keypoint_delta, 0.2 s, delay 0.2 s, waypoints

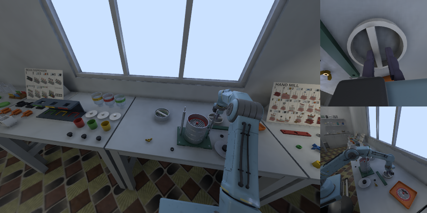R 434 572 623, -1 100 0, 15 0 99, 23. Camera 601, 0 60 80, 100 0 0

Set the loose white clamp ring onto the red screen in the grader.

R500500500503500522497500477
